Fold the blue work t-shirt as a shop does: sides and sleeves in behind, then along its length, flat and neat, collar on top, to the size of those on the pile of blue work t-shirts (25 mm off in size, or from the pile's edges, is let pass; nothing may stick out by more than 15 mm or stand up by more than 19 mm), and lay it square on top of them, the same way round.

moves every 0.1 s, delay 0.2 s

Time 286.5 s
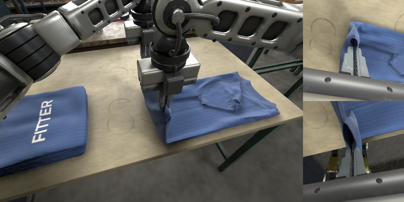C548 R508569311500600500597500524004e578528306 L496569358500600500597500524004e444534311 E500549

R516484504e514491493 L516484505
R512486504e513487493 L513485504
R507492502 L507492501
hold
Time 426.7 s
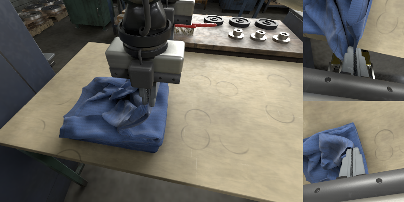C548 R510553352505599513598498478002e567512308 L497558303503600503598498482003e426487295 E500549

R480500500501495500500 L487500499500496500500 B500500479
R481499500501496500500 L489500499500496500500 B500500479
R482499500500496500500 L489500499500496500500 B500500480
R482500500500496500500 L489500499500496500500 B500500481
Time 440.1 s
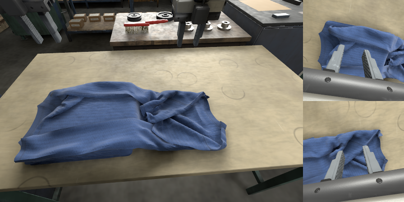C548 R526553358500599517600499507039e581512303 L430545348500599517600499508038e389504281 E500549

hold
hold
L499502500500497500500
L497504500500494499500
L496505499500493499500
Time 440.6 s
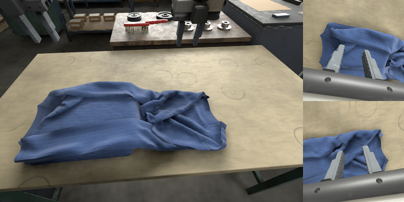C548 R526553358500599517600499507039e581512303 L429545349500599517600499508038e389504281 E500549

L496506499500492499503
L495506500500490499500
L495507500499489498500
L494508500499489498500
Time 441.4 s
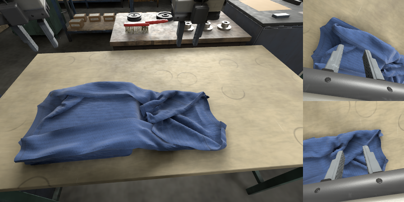C548 R526553358500599517600499507039e581512303 L425551349499599516594495535041e387507280 E500549

L493511500500485497503
L492512499499485497500
L492513499499484498500
L493513499500484498500
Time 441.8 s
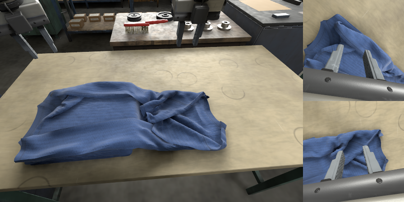C548 R526553358500599517600499507039e581512303 L422555348499599516583492555045e385508278 E500549

L493514499500484497500
L493514499499484497500
L493514499499484498500
L493514499499484498500
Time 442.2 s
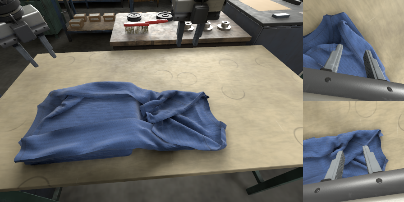C548 R526553358500599517600499507039e581512303 L418561348499599515567489574044e384510277 E500549

L494514499500484498500
L494514499500484498500
L494515498499485498500
L494515498499485498500
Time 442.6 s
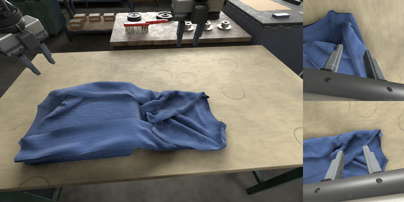C548 R526553358500599517600499507039e581512303 L415568348499599514546488588044e382513276 E500549

L494514498499486498500
L495514498499487498500
L495513499500487499500
L496512499500488499500
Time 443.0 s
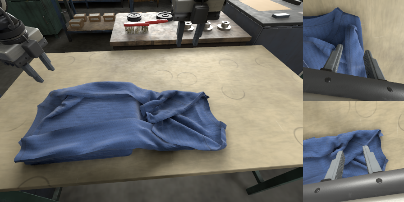C548 R526553358500599517600499507039e581512303 L413574347499599512524489596044e381515276 E500549

L497512498500489499500e499499498
L497511498500490499500e499499498
L497509498499492498500
L497509499499493499500
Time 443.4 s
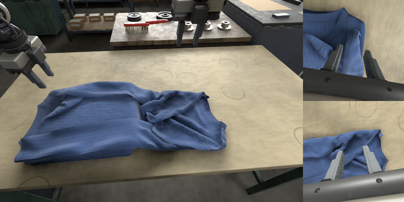C548 R526553358500599517600499507039e581512303 L411580346499599511506489599044e381516275 E500549

L498507499500493499500
L499504499
L499501500500499500500
hold
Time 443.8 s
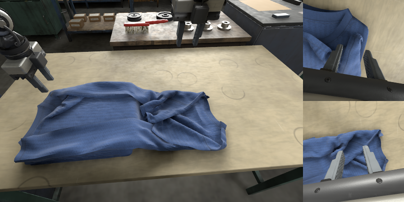C548 R526553358500599517600499507039e581512303 L410584345499599511493489599044e380518275 E500549

hold
L502504502499500500503
L503508503498500500506
L503512504496500500500
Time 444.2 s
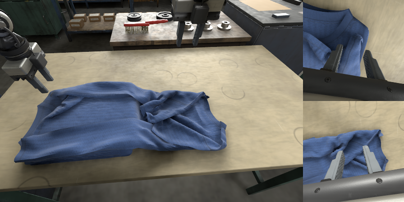C548 R526553358500599517600499507039e581512303 L409584345499599511492489599044e380518275 E500549

L502514504496500500500
L501515503
L500515502
L500515500
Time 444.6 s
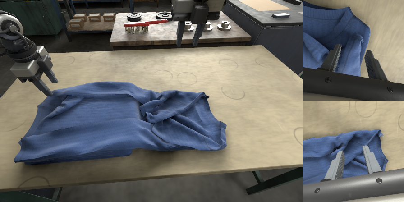C548 R526553358500599517600499507039e581512303 L411589347499600506492494600050e383519279 E500549

L500512500
L500507500
hold
hold
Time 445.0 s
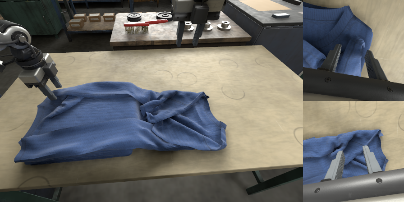C548 R526553358500599517600499507039e581512303 L411595347499600505492495600050e384521280 E500549

L500499500500500500492
hold
hold
L500500500500500500491
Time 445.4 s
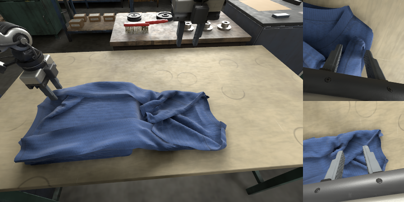C548 R526553358500599517600499507039e581512303 L411596347499600505492495600042e384521281 E500549

hold
hold
hold
L500500500500500500490
L500500500500500500490
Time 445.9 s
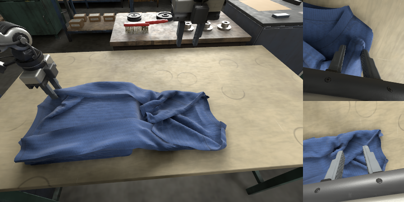C548 R526553358500599517600499507039e581512303 L411595347499600505492495600033e384521281 E500549

hold
hold
L500500500500500500492
hold
hold
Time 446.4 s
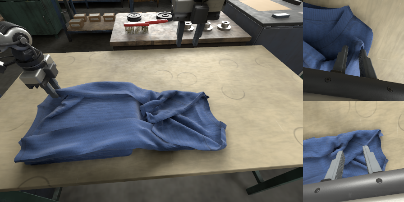C548 R526553358500599517600499507039e581512303 L411595348499600505492495600024e384521281 E500549

hold
L500500500500500500493
hold
L500500500500500500495
hold
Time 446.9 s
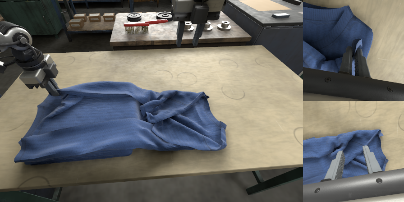C548 R526553358500599517600499507039e581512303 L411595347499600505492495600007e384521281 E500549

hold
hold
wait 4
L499496502
L498491503501500500500
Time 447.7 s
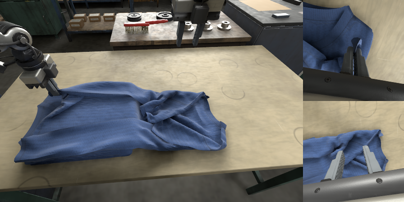C548 R526553358500599517600499507039e581512303 L411595347499600505492495600004e384521281 E500549

L498487505502500500500
L498485506502500500500
L497484508502500500500
L497485510503500500500
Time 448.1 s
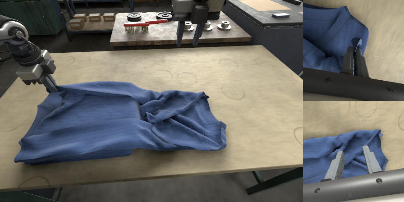C548 R526553358500599517600499507039e581512303 L410591349499600507492493599004e384520280 E500549

L498486512503500500500
L499487513503500500500
L499488515504500500500
L498488517504500500500
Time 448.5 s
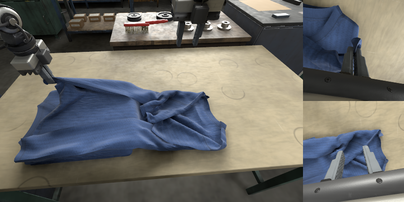C548 R526553358500599517600499507039e581512303 L409585354500599511492489599004e384519281 E500549

L498490518504500501500
L499492518504500501500
L499494518503500500500
L499495517503500500500
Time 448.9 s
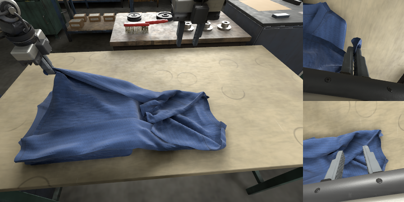C548 R526553358500599517600499507039e581512303 L409580361499599517492483598004e387517283 E500549

L499497514
L499497511502500500500
L499498507
hold
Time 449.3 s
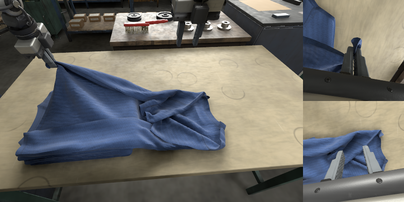C548 R526553358500599517600499507039e581512303 L408578368499598520492480598004e390517287 E500549

hold
hold
L500500500
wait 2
L500503498499500500500
L499506495498500500500
L499508493498500500500
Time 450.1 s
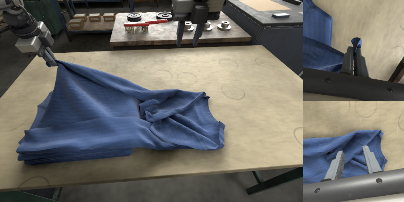C548 R526553358500599517600499507039e581512303 L408578369499598521492479598004e391517288 E500549

L499508491497500500500e498500498
L500508490496500500500e499498498
L500507488496500500500
L500506486496500500500
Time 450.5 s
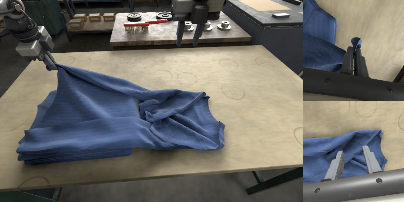C548 R526553358500599517600499507039e581512303 L408581366499599517492483598004e390518287 E500549

L500505484496500499500
L500505483495500499500
L500505482495500500500
L501505482494500500500
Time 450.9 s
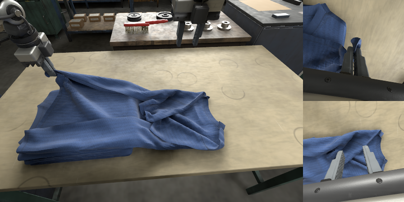C548 R526553358500599517600499507039e581512303 L408584360499599511492489599004e388518285 E500549

L501506484493500500500
L500509485493500500500
L501510486493500499500
L501510487494500499500
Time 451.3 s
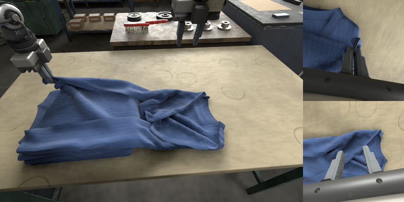C548 R526553358500599517600499507039e581512303 L408586353500600502492498600004e387518284 E500549

L501510488494500500500
L501510490494500500500
L501510492495500500500
L500509493496500500500
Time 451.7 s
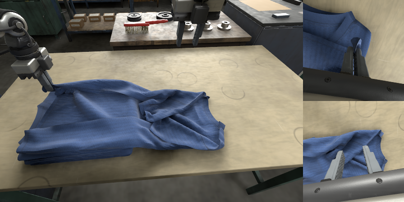C548 R526553358500599517600499507039e581512303 L408590347500600493492507599004e386520284 E500549

L500507494497500500500
L500504497
hold
hold
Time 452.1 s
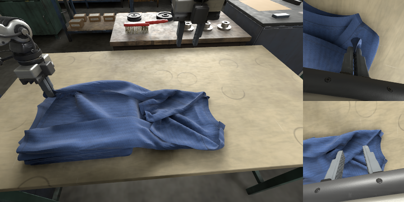C548 R526553358500599517600499507039e581512303 L409594344500599487492513599004e387521284 E500549

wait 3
L499500503501500500500
L498500507503500500500
L498500511505500500500
L497499513506500500500
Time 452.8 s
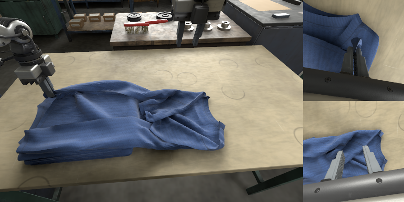C548 R526553358500599517600499507039e581512303 L408594345500599488492512599004e387522285 E500549

L497500516507500500500
L497500517508500501500
L497500518508500501500
L497500519508500500500
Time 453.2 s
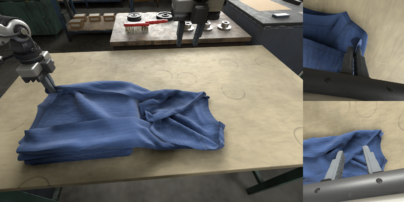C548 R526553358500599517600499507039e581512303 L407594351500600498492502600004e387522285 E500549

L497500520508500500500
L497500519507500501500
L497501518506500501500
L498501517505500500500
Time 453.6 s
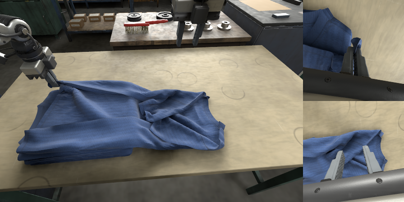C548 R526553358500599517600499507039e581512303 L406594359500600509492491599004e388523286 E500549

L499501514504500500500
L499501510503500500500
L499500503
L500500496499500500500
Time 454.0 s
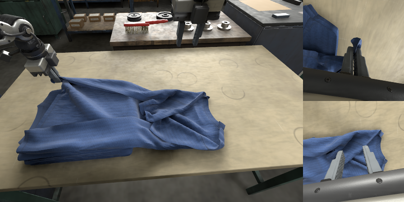C548 R526553358500599517600499507039e581512303 L405595366499599516492484598004e390524288 E500549

L500500492497500500500e499495498
L500500490496500500500
R500500500 L501500488496500500500
L501501487495500500500
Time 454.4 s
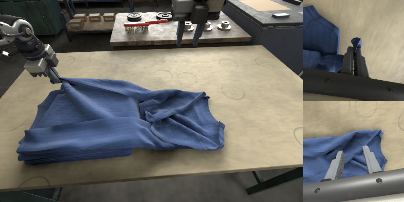C548 R526553358500599517600499507039e581512303 L405595364499599514492486599004e390523288 E500549

L501500487495500500500
L501500487495500499500
L501501488495500499500
L500501489496500500500
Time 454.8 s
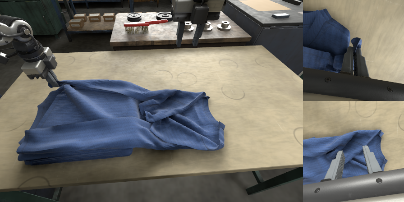C548 R526553358500599517600499507039e581512303 L406595358499600507492493599004e389523287 E500549

L500501491497500500500
L500500493497500500500
L501500496
hold
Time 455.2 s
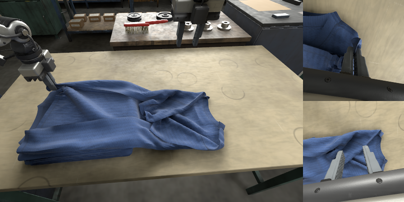C548 R526553358500599517600499507039e581512303 L406595354500600501492499600004e388522286 E500549

hold
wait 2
L501502499
L502504499
L502505499
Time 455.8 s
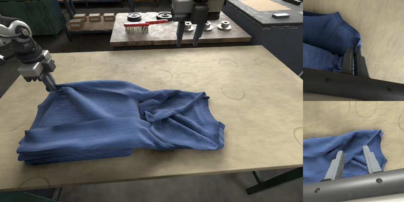C548 R526553358500599517600499507039e581512303 L406595353500600500492500600004e388522286 E500549

L502504499500500500510
L501503497500500500506
L500502496500500500508
L500500496
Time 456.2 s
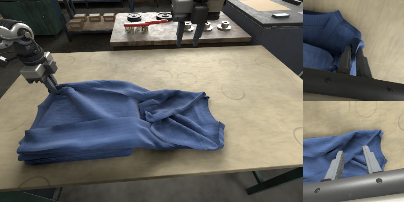C548 R526553358500599517600499507039e581512303 L407597353500600500492500600014e388523286 E500549

L500500496500500500510
L501500495
L501500494500500500509
L500500494
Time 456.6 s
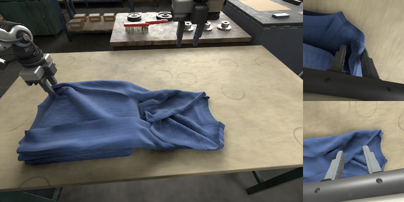C548 R526553358500599517600499507039e581512303 L407597351500600500492500600030e387523285 E500549

L500500495500500500510
L501500495
L501499495
L500493497
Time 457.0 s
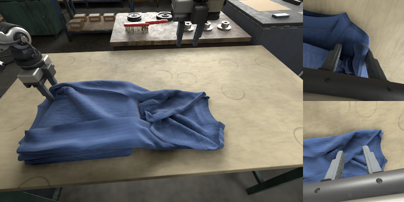C548 R526553358500599517600499507039e581512303 L407597349500600501492499600049e385523283 E500549

L500487499
L500482500
L500479500
L501476499501501500500
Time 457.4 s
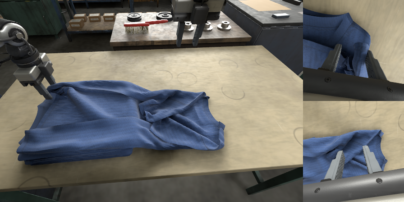C548 R526553358500599517600499507039e581512303 L407593347500600501492499600049e384522281 E500549

L502475499502501500500
L505474499503502500500
L509474497504502500500
L512475496505502501500e497489492
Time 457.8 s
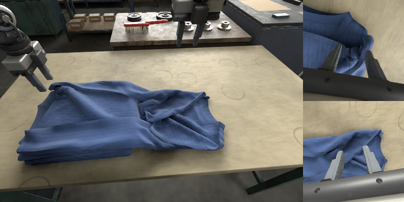C548 R526553358500599517600499507039e581512303 L408583347500600503494497600049e383518279 E500549

L514476495504502501500e498489493
L516478495504502500500e499491495
L515482495503502500500
L514485496503502500500
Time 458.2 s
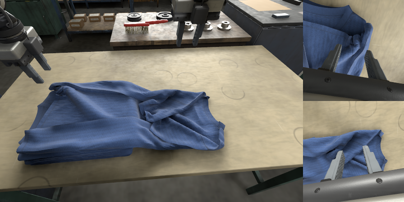C548 R526553358500599517600499507039e581512303 L413572345499600510497490599049e382514276 E500549

L512488497
L506494498501501500500
L502498499
hold
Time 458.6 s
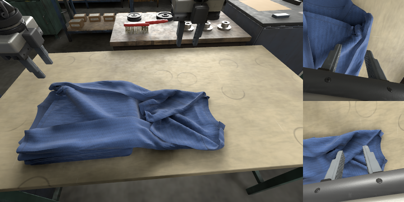C548 R526553358500599517600499507039e581512303 L419565343499599514499486599049e382512274 E500549

hold
L493503504500499500500
L486506509
L481510511499499500500
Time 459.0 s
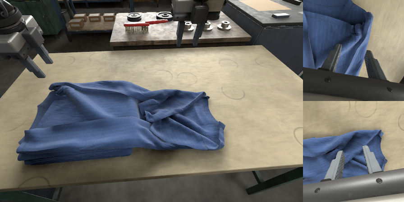C548 R526553358500599517600499507039e581512303 L419565343499599514500486599049e382511274 E500549

L480513512499498500497
L480516512499498499500
L481518512499498499500
L484521510499498500500
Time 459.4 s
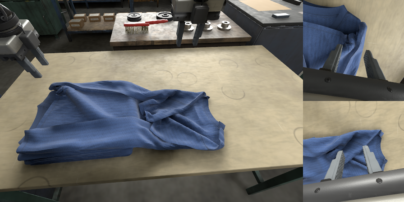C548 R526553358500599517600499507039e581512303 L411570348499599513497487599046e382513275 E500549

L488522509499498500500
L491520507499498500500
L494517505500498500497
L497510502
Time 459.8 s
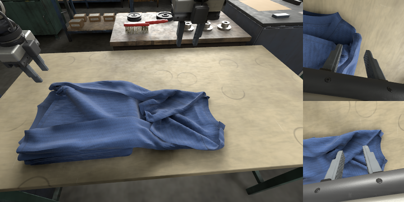C548 R526553358500599517600499507039e581512303 L404579353500599511494489599046e383517278 E500549

hold
hold
hold
hold
R495504496499500501500
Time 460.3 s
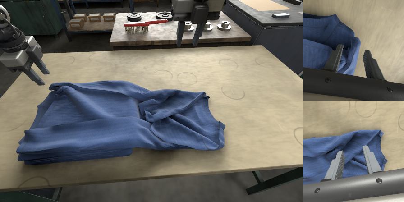C548 R526553358500599517600499507039e581512303 L403583354500599511492489599043e383518279 E500549

R491509492
R488513488498500501500
R486515486497500502503
R484518484497499502500
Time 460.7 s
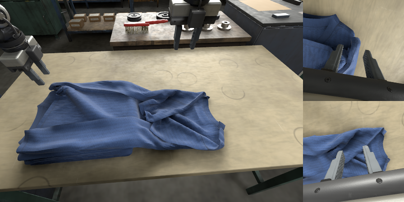C548 R524555355499599516600500507039e581513304 L403583354500599511492489599043e383518279 E500549

R483520482496499502500
R483522480496500503500
R483524479496500503503
R484524479496500502500
